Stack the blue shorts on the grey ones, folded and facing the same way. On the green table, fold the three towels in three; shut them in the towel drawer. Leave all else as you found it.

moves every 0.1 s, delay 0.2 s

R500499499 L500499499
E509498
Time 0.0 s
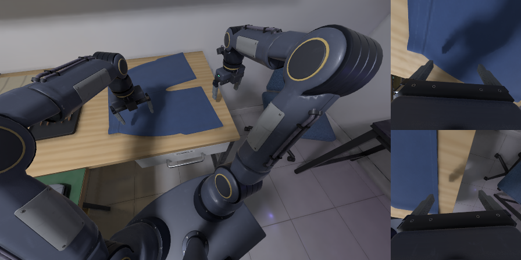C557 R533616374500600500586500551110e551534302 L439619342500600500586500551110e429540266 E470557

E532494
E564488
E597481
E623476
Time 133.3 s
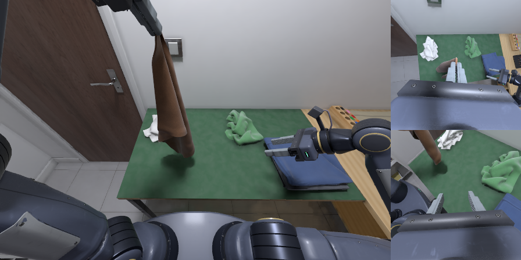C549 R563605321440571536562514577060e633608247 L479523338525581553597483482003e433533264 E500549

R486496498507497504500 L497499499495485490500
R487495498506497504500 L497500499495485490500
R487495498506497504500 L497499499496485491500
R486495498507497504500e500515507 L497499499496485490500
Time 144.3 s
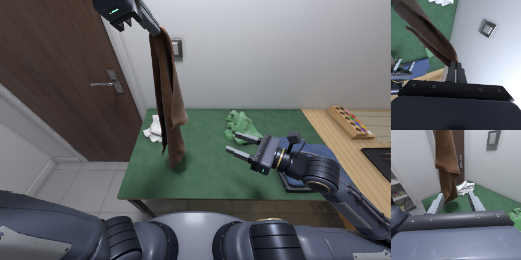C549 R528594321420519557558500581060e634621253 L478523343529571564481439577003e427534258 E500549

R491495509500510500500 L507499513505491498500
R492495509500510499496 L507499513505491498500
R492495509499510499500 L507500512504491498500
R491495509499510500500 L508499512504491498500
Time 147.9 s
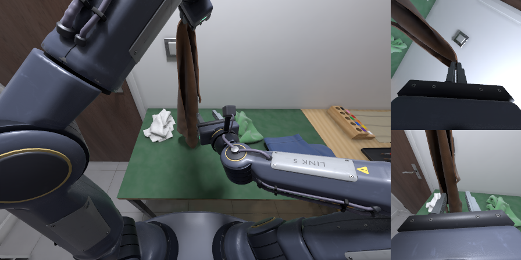C549 R508584342475525594597500526046e588540257 L492523369489553584444427539003e454533271 E500549

hold
hold
hold
hold
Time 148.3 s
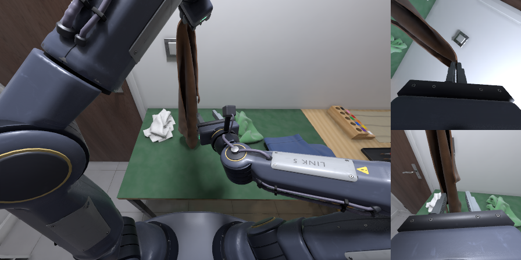C549 R508584342475525594597500526046e588540257 L492523369489553584444427539003e454533271 E500549

hold
hold
hold
hold
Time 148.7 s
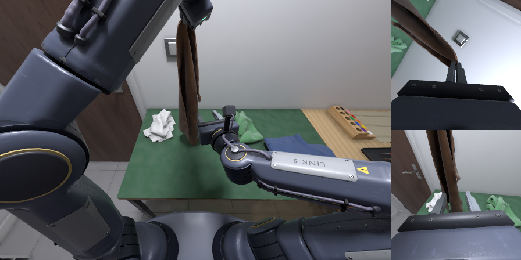C549 R508584342475525594597500526046e588540257 L492523369489553584444427539003e454533271 E500549

hold
hold
hold
hold
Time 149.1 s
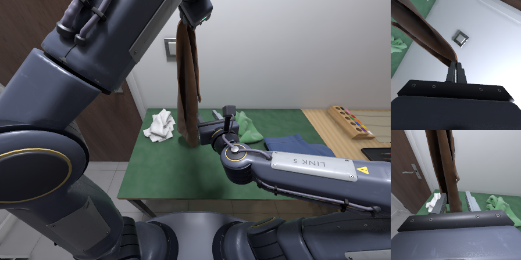C549 R508584342475525594597500526046e588540257 L492523369489553584444427539003e454533271 E500549

hold
hold
hold
hold
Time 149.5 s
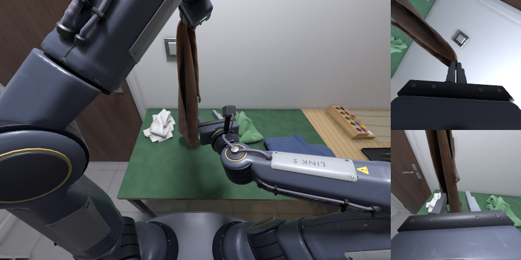C549 R508584342475525594597500526046e588540257 L492523369489553584444427539003e454533271 E500549

hold
hold
hold
hold
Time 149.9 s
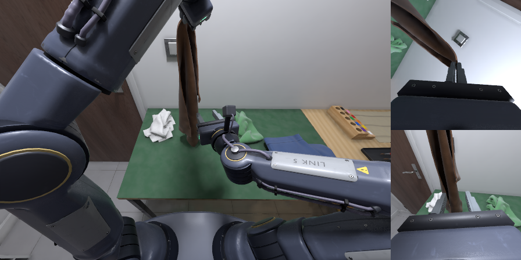C549 R508584342475525594597500526046e588540257 L492523369489553584444427539003e454533271 E500549

hold
hold
hold
hold
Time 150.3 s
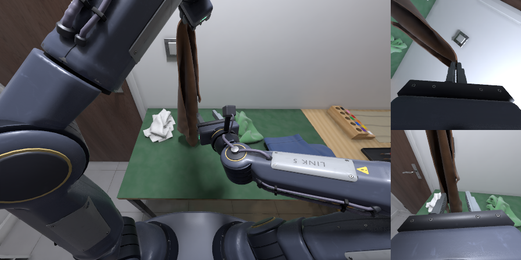C549 R508584342475525594597500526046e588540257 L492523369489553584444427539003e454533271 E500549

hold
hold
hold
hold
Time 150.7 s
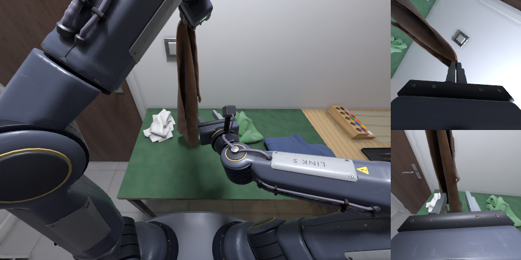C549 R508584342475525594597500526046e588540257 L492523369489553584444427539003e454533271 E500549

hold
hold
hold
hold
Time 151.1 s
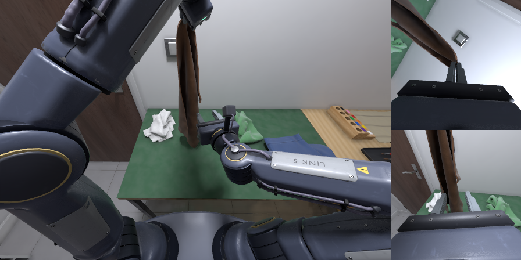C549 R508584342475525594597500526046e588540257 L492523369489553584444427539003e454533271 E500549

hold
hold
hold
hold
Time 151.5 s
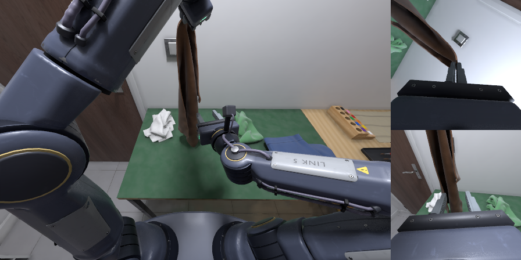C549 R508584342475525594597500526046e588540257 L492523369489553584444427539003e454533271 E500549

hold
R498498508501504500494
R495497518501507500487
R493497522500509500500 L498499498501499500500
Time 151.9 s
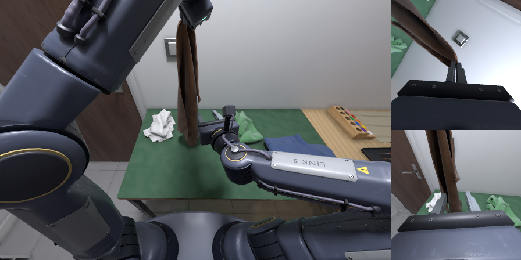C549 R508584342475525594597500526046e588540257 L492523369489553584444427539003e454533271 E500549

R494497522500509500488
R495497522500509500500 L500499499
R495498521500508500500
R497500518
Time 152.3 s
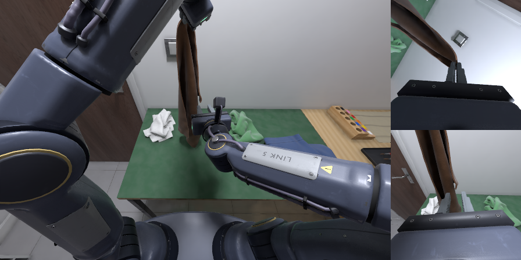C549 R506583351487524596599500514025e565532248 L492523369488553584444427538003e454533271 E500549

R498502516
R499503514e485499509
R499503514e486500510
R500503514e486501509
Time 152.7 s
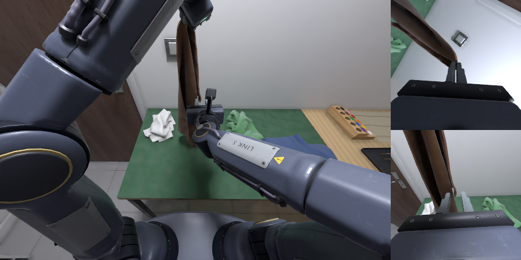C549 R504583359494524597600500507025e548531247 L492523369488553584444427538003e454533271 E500549

R499503514e486501509
R499503513e487501510
R499503513e488501510
R499501507e494501506
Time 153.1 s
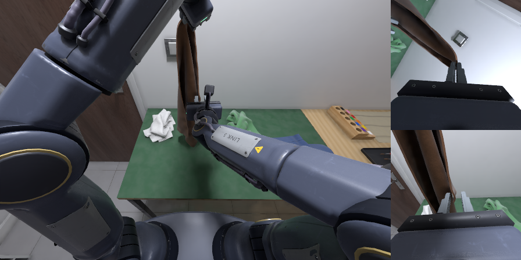C549 R504585366493524597600500507025e541531251 L492523369488553584444427538003e454533270 E500549

R500500502e498501503
hold
hold
hold
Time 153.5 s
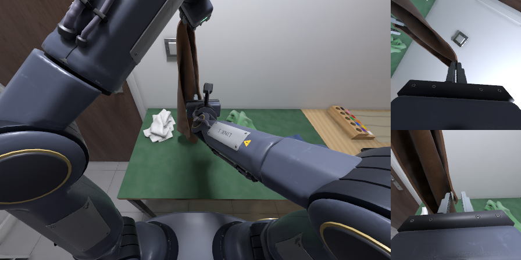C549 R504586370493524597600500507025e538531253 L492523369488553584444427538003e454533270 E500549

hold
hold
hold
hold
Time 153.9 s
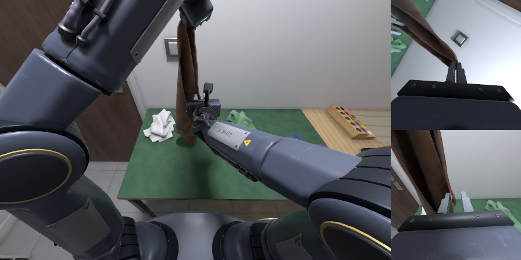C549 R504586370493524597600500507025e538531254 L492523369488553584444427538003e454533270 E500549

hold
hold
hold
hold
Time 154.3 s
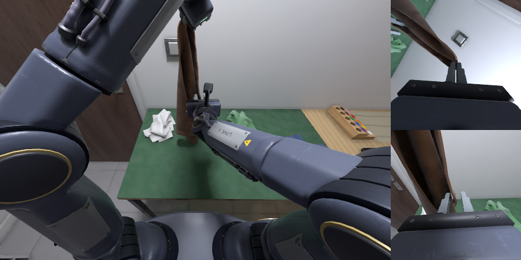C549 R504586370493524597600500507025e538531254 L492523369488553584444427538003e454533270 E500549

hold
hold
hold
hold
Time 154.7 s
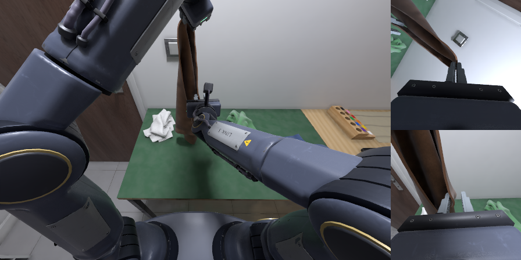C549 R504586370493524597600500507025e538531254 L492523369488553584444427538003e454533270 E500549

hold
hold
hold
hold
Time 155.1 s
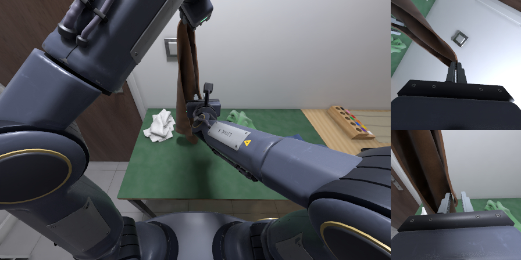C549 R504586370493524597600500507025e538531254 L492523369488553584444427538003e454533270 E500549

hold
hold
hold
hold
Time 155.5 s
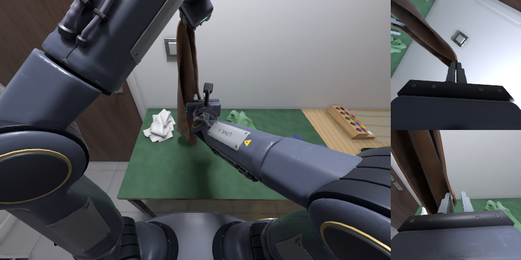C549 R504586370493524597600500507025e538531254 L492523369488553584444427538003e454533270 E500549

hold
hold
hold
hold
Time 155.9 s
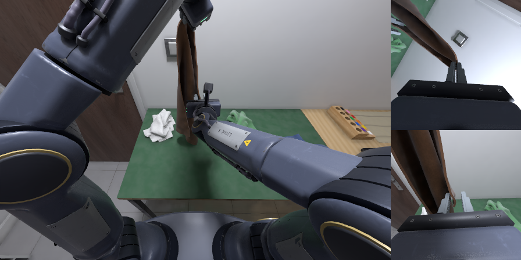C549 R504586370493524597600500507025e538531254 L492523369488553584444427538003e454533270 E500549

hold
hold
hold
R500499498500500500475
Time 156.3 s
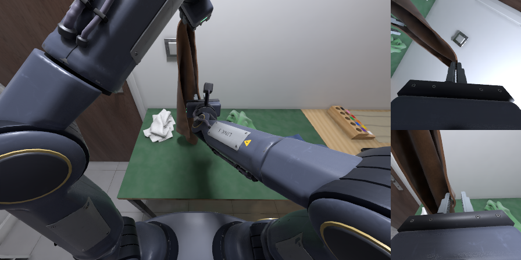C549 R504586370493524597600500507025e538531254 L492523369488553584444427538003e454533270 E500549

hold
hold
hold
hold
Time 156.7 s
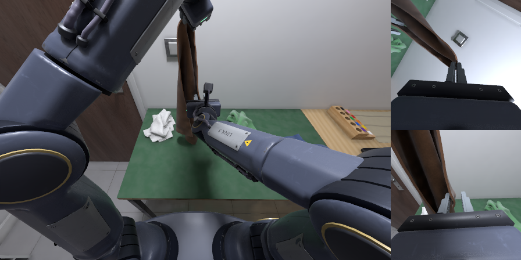C549 R503586370493524597600500507025e538531253 L492523369488553584444427538003e454533270 E500549

hold
hold
hold
hold
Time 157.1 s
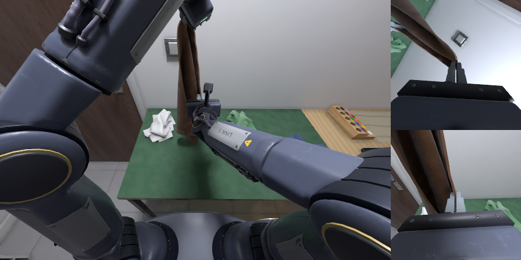C549 R504586370493524597600500507003e538531253 L492523369488553584444427538003e454533270 E500549

hold
hold
hold
hold
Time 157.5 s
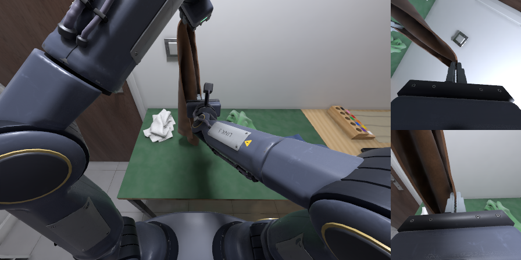C549 R504586370493524597600500507003e538531253 L492523369488553584444427538003e454533270 E500549

hold
hold
hold
hold
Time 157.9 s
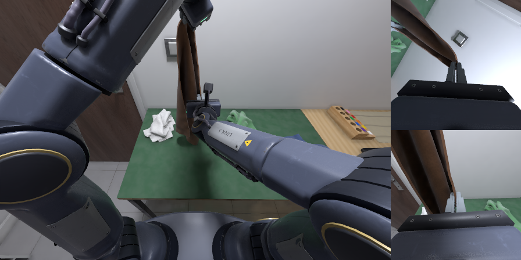C549 R504586370493524597600500507003e538531253 L492523369488553584444427538003e454533270 E500549

hold
hold
hold
hold
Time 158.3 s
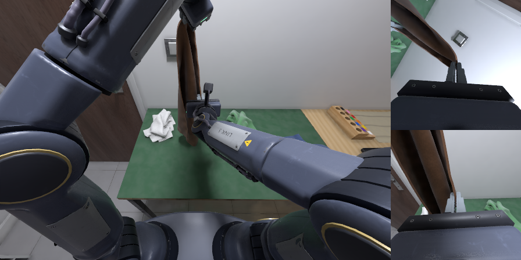C549 R504586370493524597600500507003e538531253 L492523369488553584444427538003e454533270 E500549

hold
hold
hold
hold
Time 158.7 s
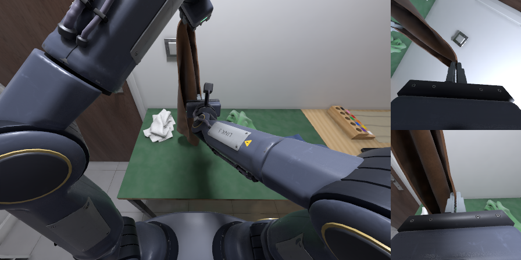C549 R504586370493524597600500507003e538531253 L492523369488553584444427538003e454533270 E500549

hold
hold
hold
hold
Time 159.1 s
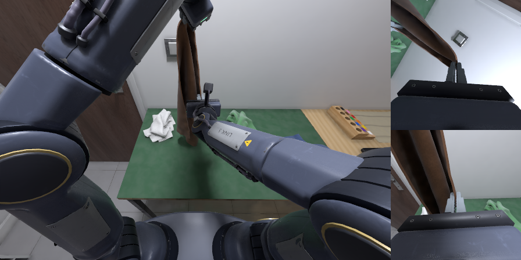C549 R504586370493524597600500507003e538531253 L492523369488553584444427538003e454533270 E500549

hold
hold
hold
hold
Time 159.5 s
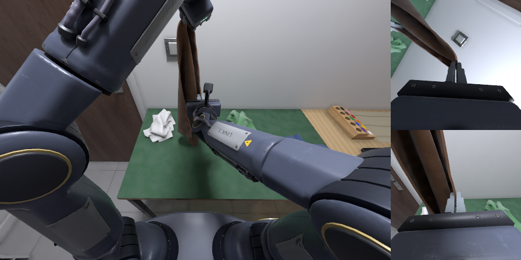C549 R504586370493524597600500507003e538531253 L492523369488553584444427538003e454533270 E500549

hold
R505495499500499494500 L498499498500501501500
R509491498501498489500 L495500498499503502500
R511490497501497488500 L494500498499503503500
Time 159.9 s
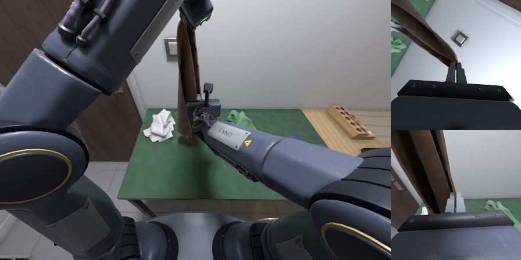C549 R504586370493524597600500507003e538531253 L492523369488553584444427538003e454533270 E500549

R511490497501497487500 L494501498499502503500
R511490498501497487500 L494501498499502503500
R511490498501497486500 L493500498499503502500
R512489497501497486500 L494500498499503502500
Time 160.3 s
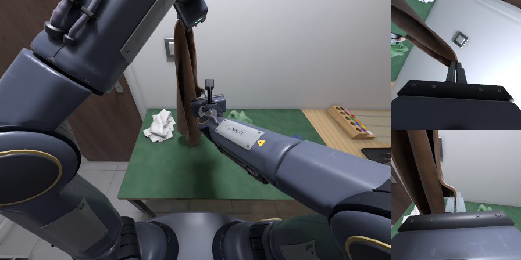C549 R508582369494524597598483511003e542531250 L490524369489554583448425542003e452532270 E500549

R511489497501497487500 L495500497499503503500
R511490498501497487500 L495500497499503503500
R511490498501497487500e511500495 L494500498499503503500
R511489497501497487500e512500494 L494501498499503503500
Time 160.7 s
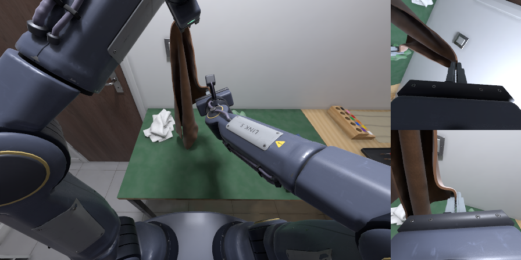C549 R513578369494524597592464515003e545531247 L487524369491555583453424545003e449532269 E500549

R512489497501497487500e508501492 L494501498499503503500
R511489497501496487500e503501491 L494500497499503503500
R511490498501497487500e498501490 L494500498499503503500
R510489498499498487500e489502487 L495501498499503503500
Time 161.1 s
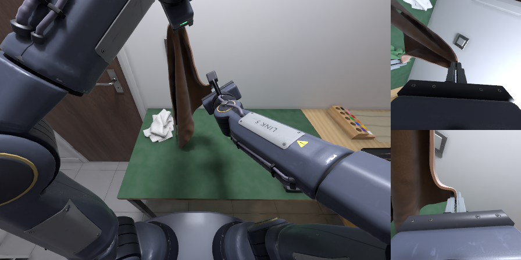C549 R518574368494524597583447519003e550531244 L484525368492557582458423549003e446532268 E500549

R508486498497497488500e499501491 L496502498499503503500
R507484498497497489500 L496503497499503503500
R509486498496497489500 L496503498499504503500
R508487498496497489500 L496503498499504503500
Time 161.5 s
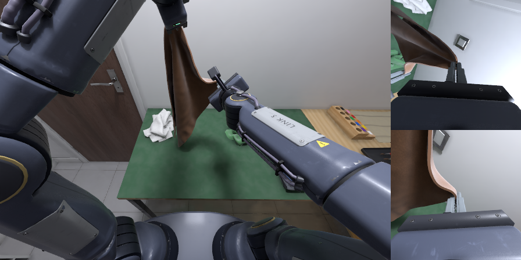C549 R522569368494527596571433523003e549531240 L482525368493558581463423552003e445532268 E500549

R508487498496497488500 L496503498498503503500
R508486498496497488500 L495503497498503504500
R508486498496497488500 L495502497499504504500
R508486497496497488500 L496503497499504503500
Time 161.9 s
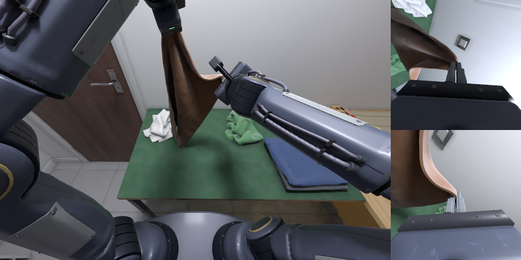C549 R525564367495533594558425530003e567533245 L480527368495559581469422555003e442532267 E500549

R508486497496497488500 L496503497499503503500
R508486497496497489500 L496503498499503503500
R509486498495497488500 L495503498499504504500
R508486498496497488500 L495502498499504503500
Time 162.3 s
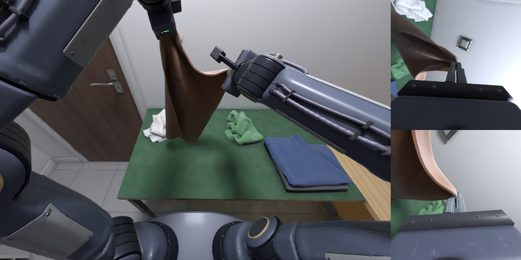C549 R528559367496539592546419536003e574534248 L479529367496560580475422558003e440532266 E500549

R508486498496497489500 L496502498499504503500
R507483498495497490500 L496504498498504504500
R505481499493496492500 L496505498498504504500
R504480499492495493500 L497505499498504503500
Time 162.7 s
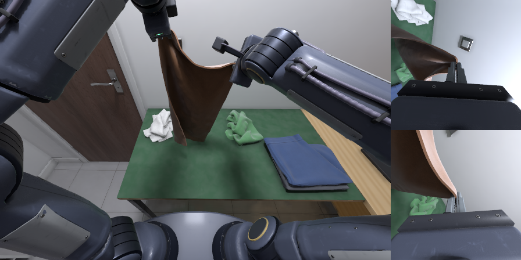C549 R532552367500546589528415545003e577535251 L477530367498561579483422560003e438532265 E500549

R503480499492495493500 L497505499497504503500
R503480499492495492500 L496505498497504504500
R503481499492495492500 L496505498498504504500
R504481499492495493500 L496505498498504504500
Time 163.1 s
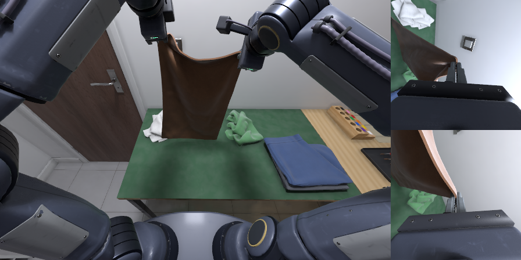C549 R534545366499555584516417554003e585539265 L476532367499563577490423563003e437532265 E500549

R503481498492496493500 L496505498498504504500
R502488498495497495500 L498503499498503502500
L499500499
hold
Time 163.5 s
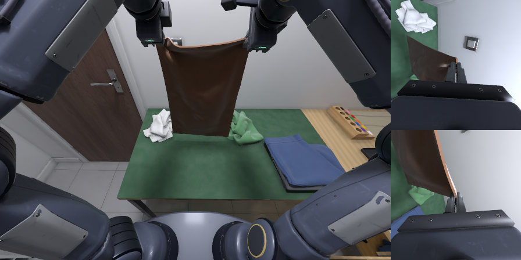C549 R536536366500566575502425566003e583542278 L474535367500566575499425566003e436533265 E500549

hold
hold
hold
hold
